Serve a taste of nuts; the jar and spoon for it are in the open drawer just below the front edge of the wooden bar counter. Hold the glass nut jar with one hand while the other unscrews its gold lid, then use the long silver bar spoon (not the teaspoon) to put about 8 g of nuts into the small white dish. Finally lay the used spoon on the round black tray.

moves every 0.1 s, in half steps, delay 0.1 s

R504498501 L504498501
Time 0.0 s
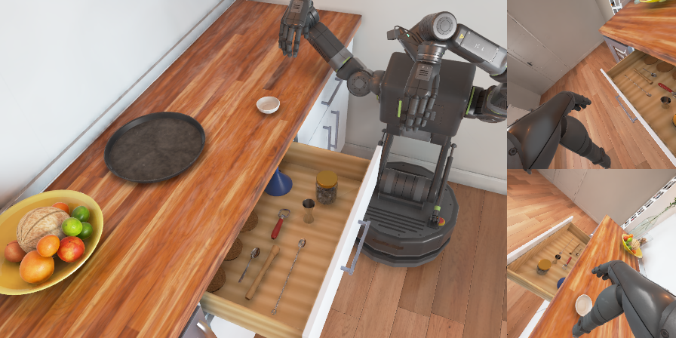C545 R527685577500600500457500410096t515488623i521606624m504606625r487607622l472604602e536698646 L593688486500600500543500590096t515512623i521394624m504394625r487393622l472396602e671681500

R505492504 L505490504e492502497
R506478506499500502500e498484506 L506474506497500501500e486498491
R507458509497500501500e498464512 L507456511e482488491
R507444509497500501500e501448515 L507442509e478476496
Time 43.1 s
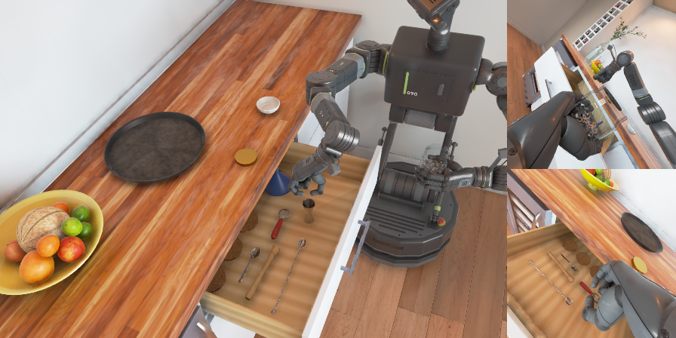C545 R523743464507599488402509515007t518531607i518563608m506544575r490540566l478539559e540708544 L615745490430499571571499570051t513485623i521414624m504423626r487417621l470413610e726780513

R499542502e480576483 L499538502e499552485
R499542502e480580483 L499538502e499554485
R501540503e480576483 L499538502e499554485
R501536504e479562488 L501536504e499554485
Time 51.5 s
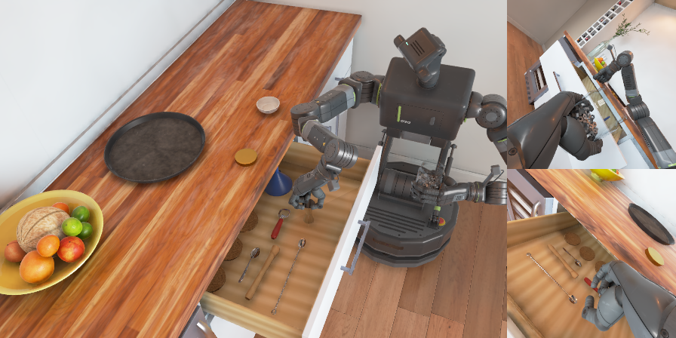C545 R523758464506599487401508515007t518531607i518563608m506544575r490540566l478539559e529733541 L616761491430499571571500570051t513485623i521414624m504423626r487417621l470413610e726804506

hold
hold
hold
hold
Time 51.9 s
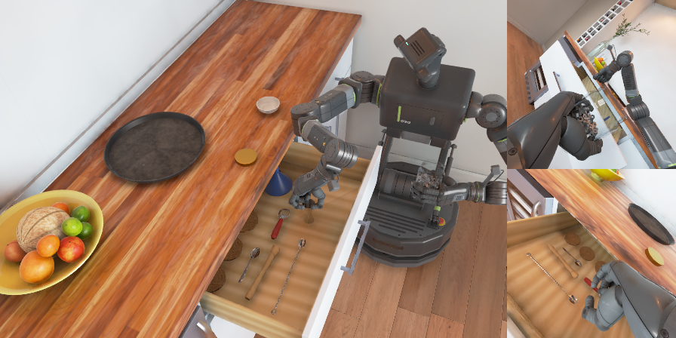C545 R523758464506599487401508515007t518531607i518563608m506544575r490540566l478539559e529733541 L616761491430499571571500570051t513485623i521414624m504423626r487417621l470413610e726804506

hold
hold
hold
R494500498
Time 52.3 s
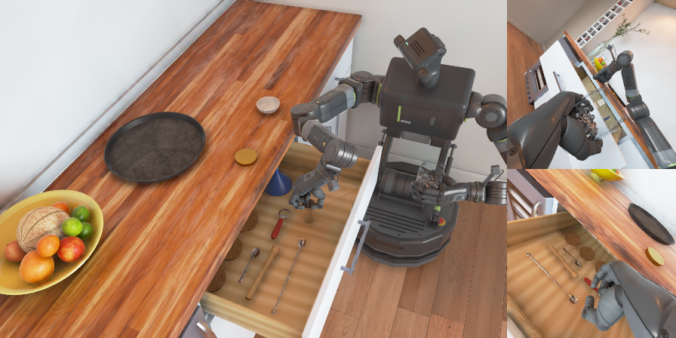C545 R523758464506599487401508515007t518531607i518563608m506544575r490540566l478539559e529733541 L616761491430499571571500570051t513485623i521414624m504423626r487417621l470413610e726804506

R487504489e509492493
R473510473e518486485
R464514459e530490475
R458520451e543500462
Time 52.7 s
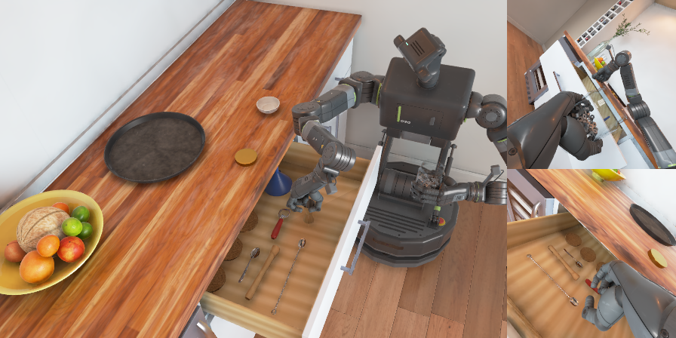C545 R521759462507599487402508515007t518531607i518563608m506544575r490540566l478539559e530731540 L616761491430499571571500570051t513485623i521414624m504423626r487417621l470413610e726804506

R458528451498500499500
R464544459
R473564469
R484580479
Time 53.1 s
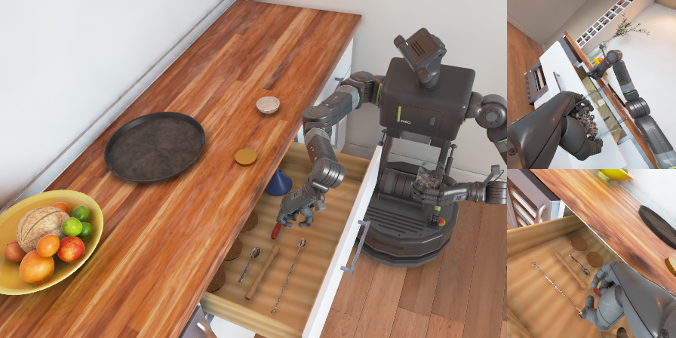C545 R513765452507599487402509515007t518531607i518563608m506544575r490540566l478539559e538732533 L616761491430499571571500570051t513485623i521414624m504423626r487417621l470413610e726804506

R490586488
R496586494
R498580499
R499574502
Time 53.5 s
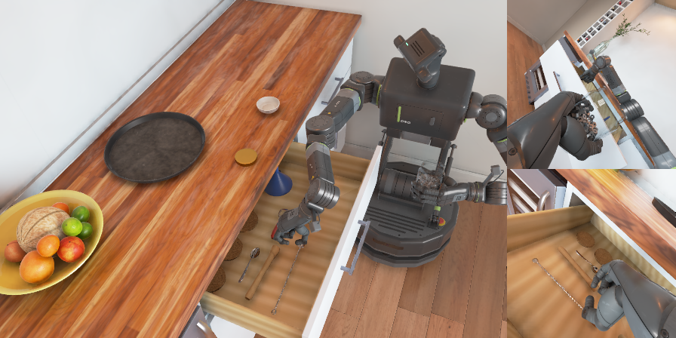C545 R510782448507599487402509515007t518531607i518563608m506544575r490540566l478539559e540741530 L616761491430499571571500570051t513485623i521414624m504423626r487417621l470413610e726804506

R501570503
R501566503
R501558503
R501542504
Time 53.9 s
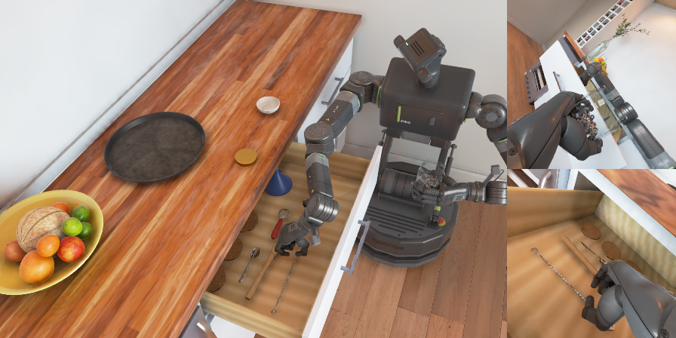C545 R510797448507599487402509515007t518531607i518563608m506544575r490540566l478539559e539749530 L616761491430499571571500570051t513485623i521414624m504423626r487417621l470413610e726804506

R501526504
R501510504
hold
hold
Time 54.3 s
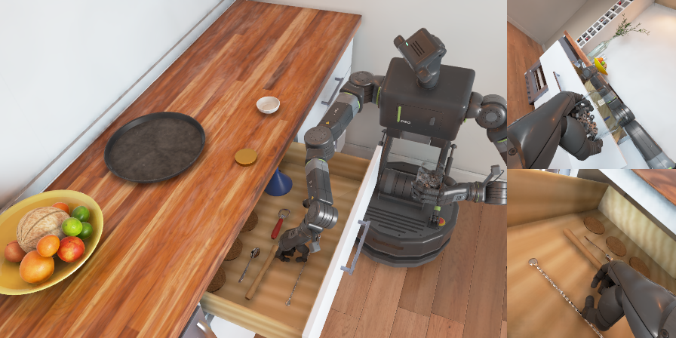C545 R510804448507599487402509515007t518531607i518563608m506544575r490540566l478539559e539753531 L616761491430499571571500570051t513485623i521414624m504423626r487417621l470413610e726804506

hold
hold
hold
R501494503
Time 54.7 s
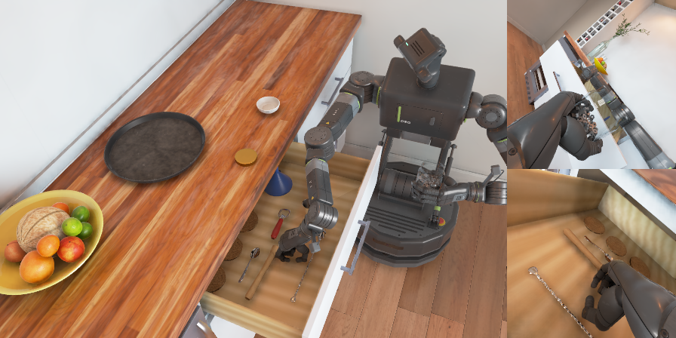C545 R510804448507599487402509515007t518531607i518563608m506544575r490540566l478539559e539753531 L616761491430499571571500570051t513485623i521414624m504423626r487417621l470413610e726804506

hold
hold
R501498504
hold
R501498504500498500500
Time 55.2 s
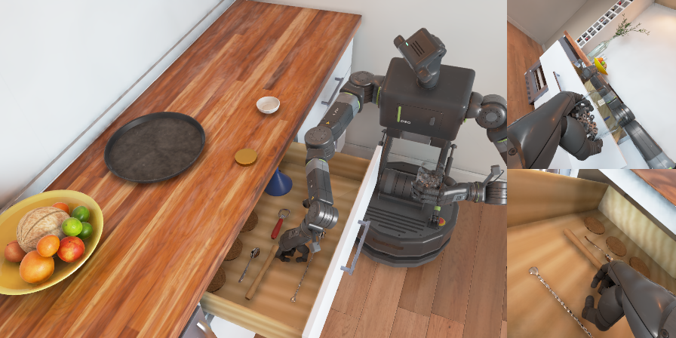C545 R510803448507599487402509515007t518531607i518563608m506544575r490540566l478539559e540753530 L616761491430499571571500570051t513485623i521414624m504423626r487417621l470413610e726804506

R501494498500492500500
R498490493500482500500
R496484482500466500500
R495478473502452501500
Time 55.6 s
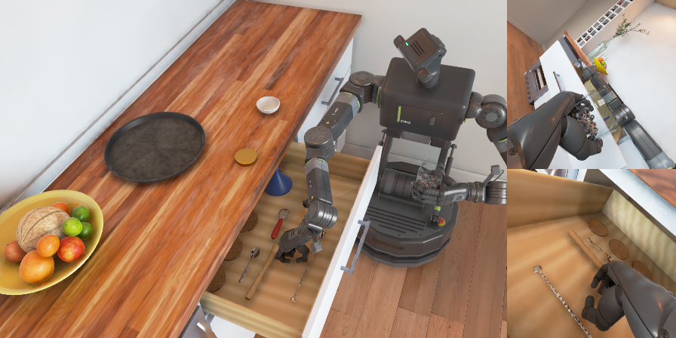C545 R510803446508599488401509507007t518531607i518563608m506544575r490540566l478539559e539752531 L616761491430499571571500570051t513485623i521414624m504423626r487417621l470413610e726804506

R497474467502442501500
R500472466501436503500
R503472467501434503500
R506474470501434503500
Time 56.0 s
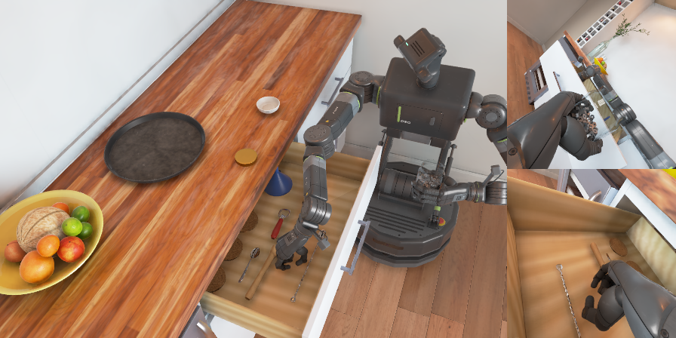C545 R510798440511599493406508468007t518531607i518563608m506544575r490540566l478539559e539751531 L616761491430499571571500570051t513485623i521414624m504423626r487417621l470413610e726804506

R511478474501434503500
R514484478501432504500
R519490483501432504500
R520494490499432504500
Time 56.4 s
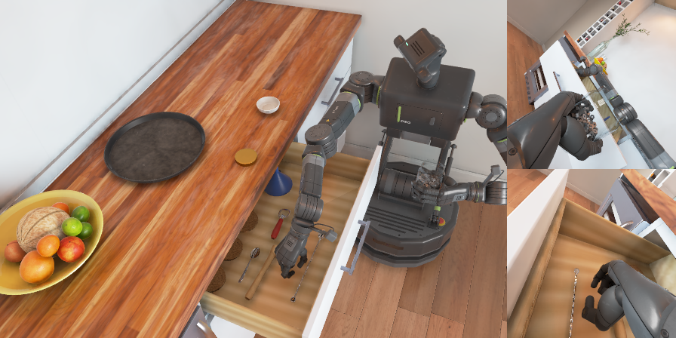C545 R512795434511599500429508430007t518531607i518563608m506544575r490540566l478539559e540749530 L616761491430499571571500570051t513485623i521414624m504423626r487417621l470413610e726804506

R521496495499432504500
R521498501499434504500
R525496507499432504500
R529496515499432504500
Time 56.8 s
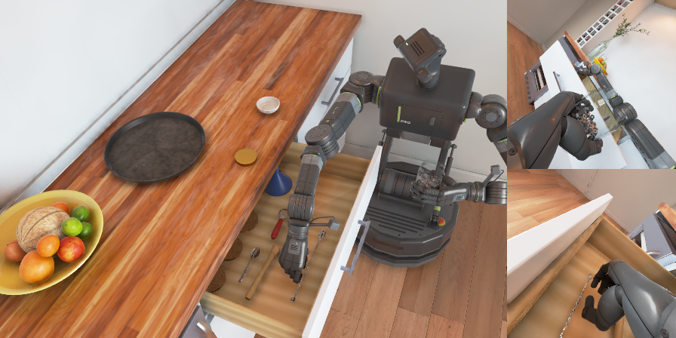C545 R516795432508600504467506406007t518531607i518563608m506544575r490540566l478539559e541749529 L616761491430499571571500570051t513485623i521414624m504423626r487417621l470413610e726804506

R529496521499432504500
R528500527499432504500
R526504533499432504500
R524508539497432503500
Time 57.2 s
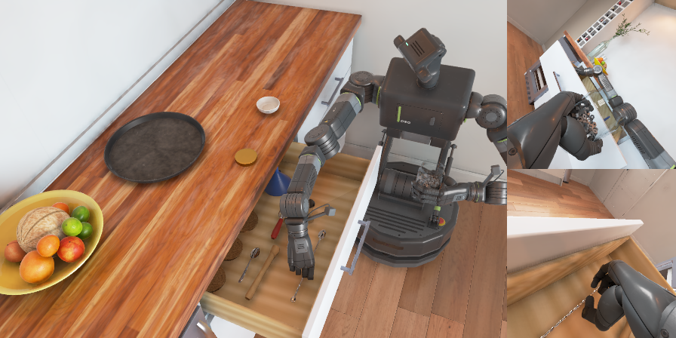C545 R521795436503600506513505401007t518531607i518563608m506544575r490540566l478539559e541750529 L616761491430499571571500570051t513485623i521414624m504423626r487417621l470413610e726804506

R522512544497432503500
R520516550497434503500
R520518552497432501500
R514520556497434501500
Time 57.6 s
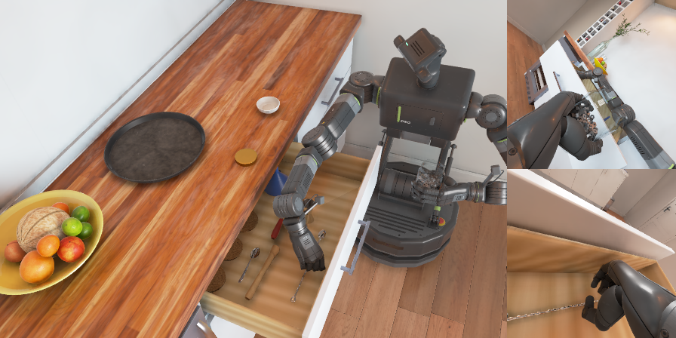C545 R525798443498600504555504417007t518531607i518563608m506544575r490540566l478539559e539752531 L616761491430499571571500570051t513485623i521414624m504423626r487417621l470413610e726804506

R514518556497436501500
R508518554497444501500
R506512543498458499500
R506506530498474499500
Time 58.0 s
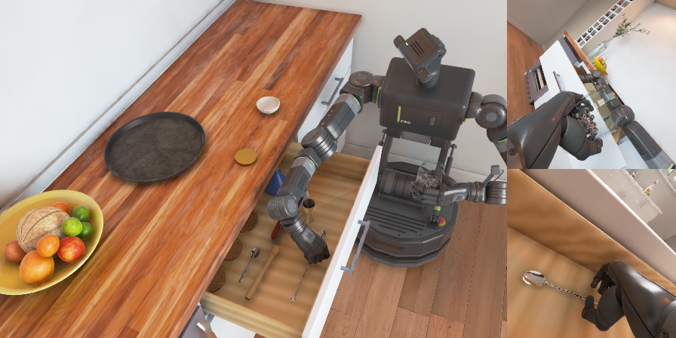C545 R526802452497600501584503446007t518531607i518563608m506544575r490540566l478539559e539754531 L616761491430499571571500570051t513485623i521414624m504423626r487417621l470413610e726804506

R504502518500486500500
hold
hold
hold
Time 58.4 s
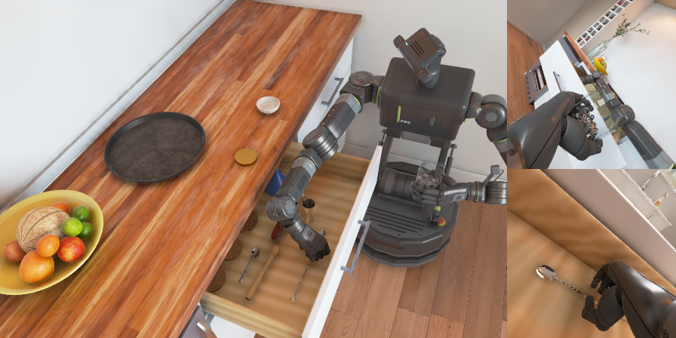C545 R527803454497600501589503454007t518531607i518563608m506544575r490540566l478539559e540753530 L616761491430499571571500570051t513485623i521414624m504423626r487417621l470413610e726804506

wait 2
R504500508
R503506510
R502514513
R503518514500498500500
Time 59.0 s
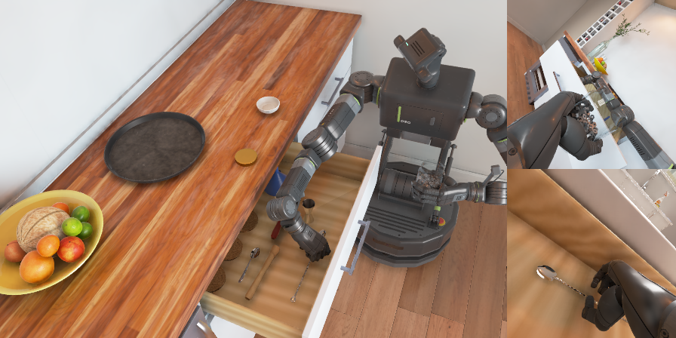C545 R527804455497600501588503453007t518531607i518563608m506544575r490540566l478539559e539754531 L616761491430499571571500570051t513485623i521414624m504423626r487417621l470413610e726804506

R504520512
R504518508
R502514507
R502510505
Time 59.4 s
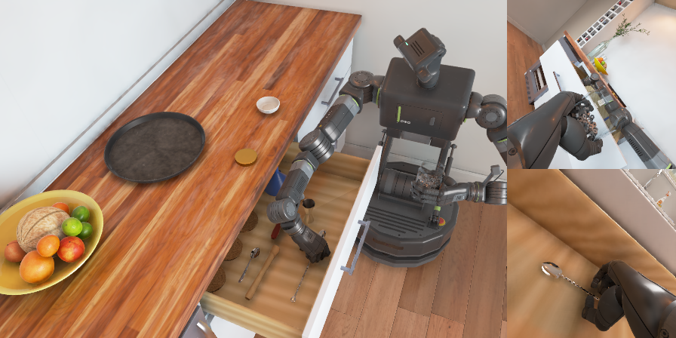C545 R527808456497600501589503454007t518531607i518563608m506544575r490540566l478539559e537758533 L616761491430499571571500570051t513485623i521414624m504423626r487417621l470413610e726804506

R502506505
R502504505
hold
hold
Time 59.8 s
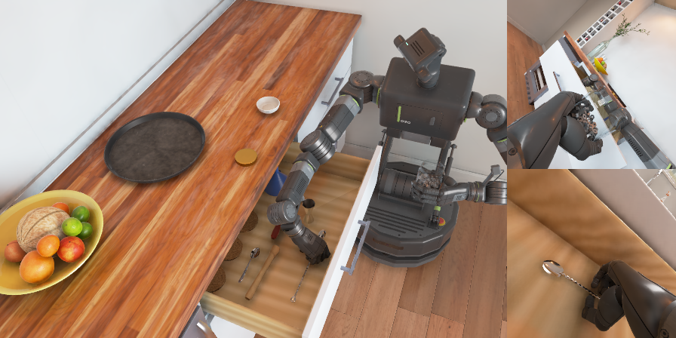C545 R527810456497600501589503454007t518531607i518562607m506544575r490540566l478539559e538759533 L616761491430499571571500570051t513485623i521414624m504423626r487417621l470413610e726804506

R502502507499500497500i499501501
R500500506498500495500t500503500i500498501
R500500506t500505500i500496501
hold
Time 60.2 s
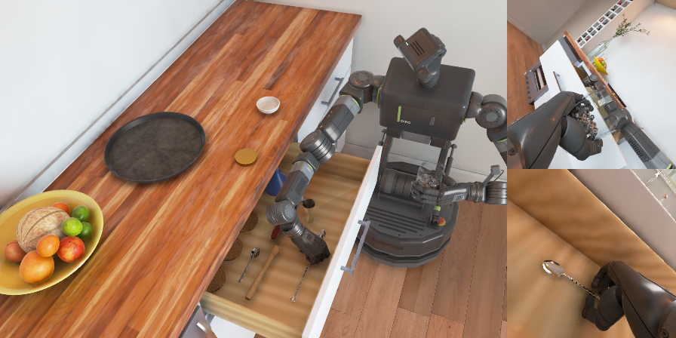C545 R527810456499600500589501454005t518532607i518561608m506544575r490540566l478539559e538759533 L616761491430499571571500570051t513485623i521414624m504423626r487417621l470413610e726804506

Rt500503500i501495500
Ri501495500 L499494502
Rt500502500
Ri500496501
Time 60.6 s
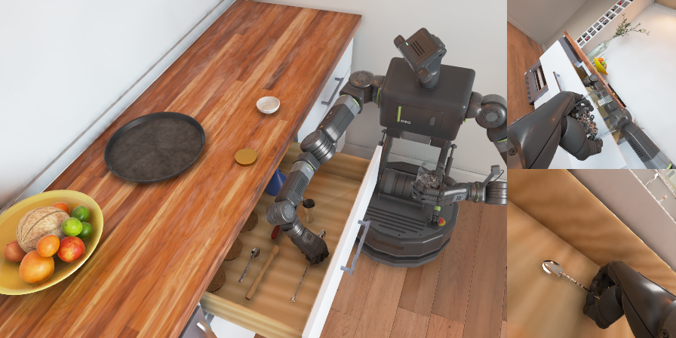C545 R527810456499600500589500454000t518536607i519556607m506544575r490540566l478539559e538758532 L616761491430499571571500570051t513485623i521414624m504423626r487417621l470413610e726804506

Rt500502500i500496501
Rt500503500i500497500
Rt500501499i500499499
Rt500503497i500498498m500500498r500500499l501500499
Ri500497498m500500497r500500497l501500497
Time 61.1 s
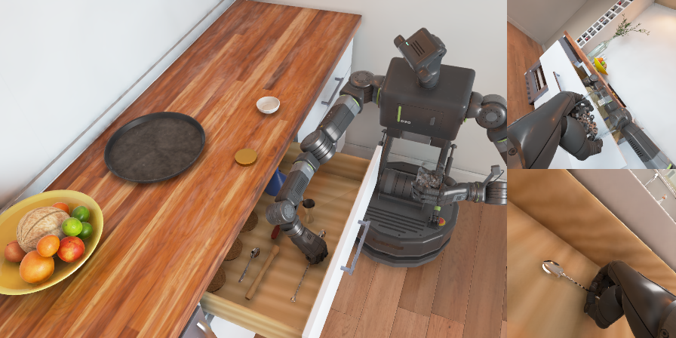C545 R527810456499600500589500454000t518538607i519553608m506544575r490540566l478539559e538758532 L616761491430499571571500570051t513485623i521414624m504423626r487417621l470413610e726804506

Ri501496499m500500497
Rm500500497r500500497l500500497
Rm500500497r500500497
R502498507m500500497l500501498
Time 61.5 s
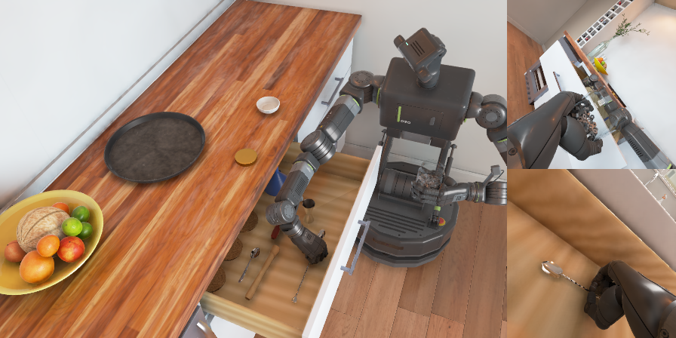C545 R527810456499600500589500454000t518538605i519552607m506544571r490540563l479539556e538758532 L616761491430499571571500570051t513485623i521414624m504423626r487417621l470413610e726804506

R502496507m500500497r500501498
R502490507
R502484507
R502476505t501504499i500496498m500500499r500501499l500501499
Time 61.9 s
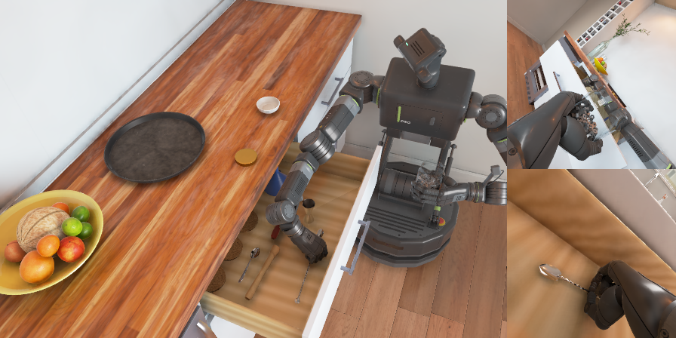C545 R527810456499600500589501454000t517538605i520552608m506544567r490541560l479540554e537759533 L616761491430499571571500570051t513485623i521414624m504423626r487417621l470413610e726804506

R503472503
R506462502t501505498i501495497m500501497r500501498l500501498
R508454501t501504499i501496498
R508450501i501496497m500500499
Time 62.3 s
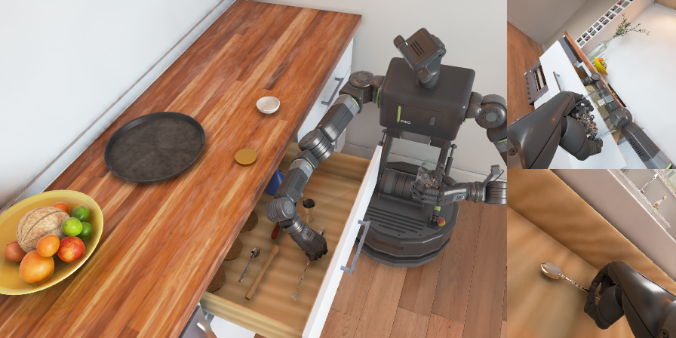C545 R527805456499600500589501454000t518538606i519552608m506544566r490542559l478541553e537757533 L616761491430499571571500570051t513485623i521414624m504423626r487417621l470413610e726804506

R508452501
R508462501m500499502r500500501l501499501
R506476502
R503488503
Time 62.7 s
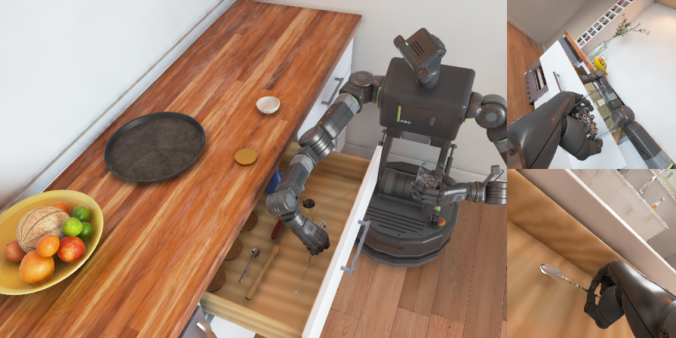C545 R528796455499600500589501454000t518539606i519552608m506544565r490542558l478541552e537753533 L616761491430499571571500570051t513485623i521414624m504423626r487417621l470413610e726804506

hold
hold
hold
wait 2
R504498508
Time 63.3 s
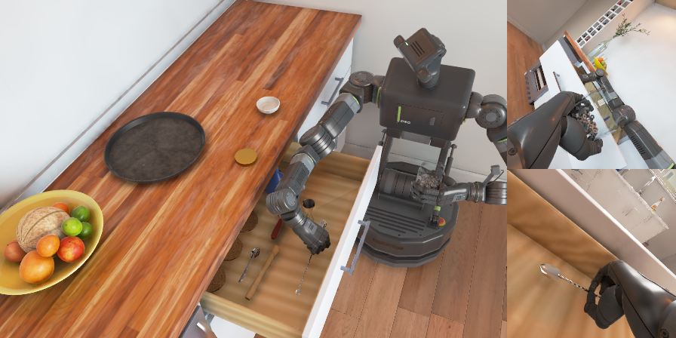C545 R528795454499600500589501454000t518539606i519552608m506544566r490542559l479540553e537752532 L616761491430499571571500570051t513485623i521414624m504423626r487417621l470413610e726804506

hold
hold
hold
R504486506
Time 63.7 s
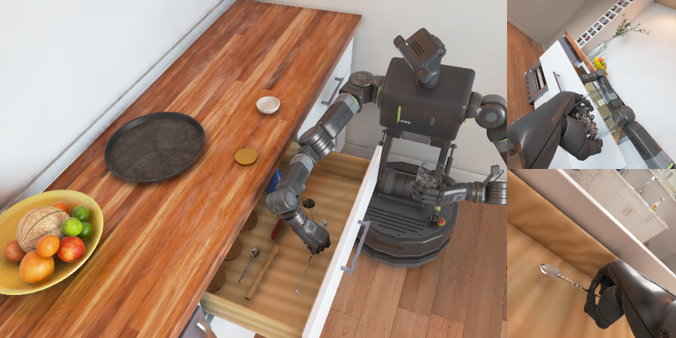C545 R529795455499600500589501454000t518539606i519552608m506544566r490542559l479540553e537753533 L616761491430499571571500570051t513485623i521414624m504423626r487417621l470413610e726804506

R507474505
R510452502499502497500
R515434501501504498500
R522418499501508498500
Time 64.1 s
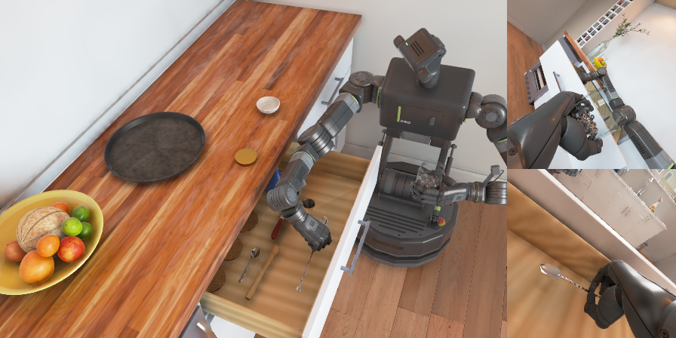C545 R530790454500600500589500453000t518539606i519552608m506544566r490542559l479540553e536752533 L615761491430499571571500570051t513485623i521414624m504423626r487417621l470413610e726804506

R524412498500510500500
R527412495500512500500
R533414491500514500500
R540420489500518500500
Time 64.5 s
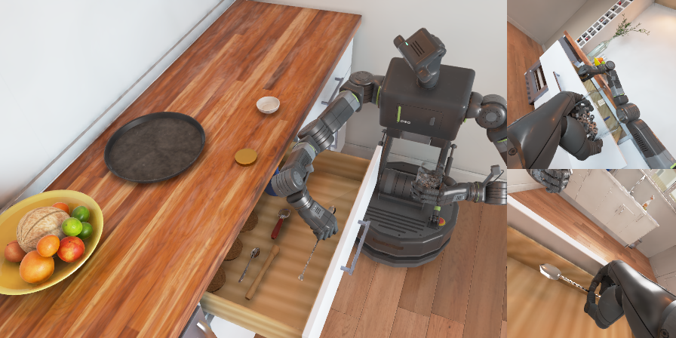C545 R534773453500600500585500447000t518539606i519552608m506544566r490542559l479540553e536746532 L616761491430499571571500570051t513485623i521414624m504423626r487417621l470413610e726804506

R543426486500522500500e507470498
R549436482500530500500t501503499
R555446477500536500500
R557458476498540499500
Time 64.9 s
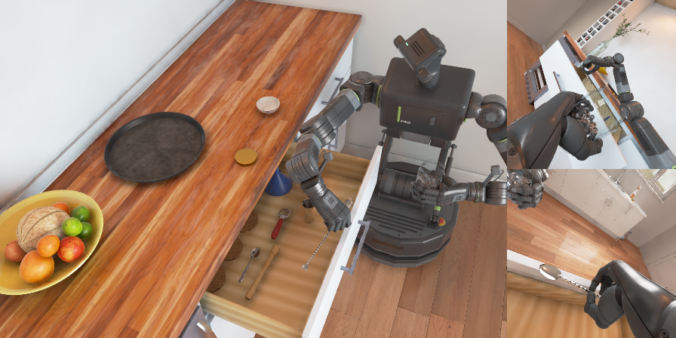C545 R543759449500600501575500434000t518539606i519552608m506544566r490542559l479540553e537740532 L616761491430499571571500570051t513485623i521414624m504423626r487417621l470413610e726804506

R559464477499544497500
R559474483499546497500
R557480489500546500500
R551488495500542500500
